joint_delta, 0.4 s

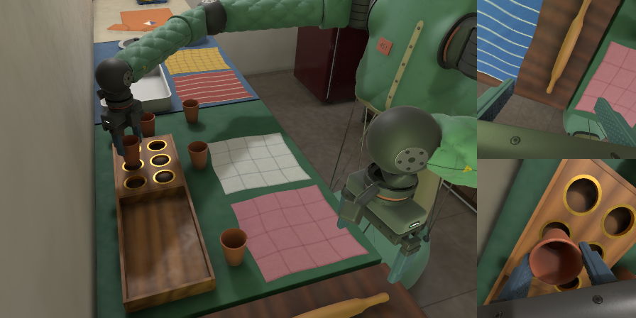R joints 88 25 -89 68 -92 89 -83, 978 -121 114, 0 0 -100, -81 -59 0, 60. L joints 95 72 -85 104 94 -99 32, 718 519 236, 0 0 -100, 0 -100 0, 110. Torso joints 562. Base. Camera 1078 771 709, -35 -71 -61, -90 44 0

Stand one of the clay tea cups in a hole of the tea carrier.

R498499499499499498500490 L500500500499500500500500 B500500500
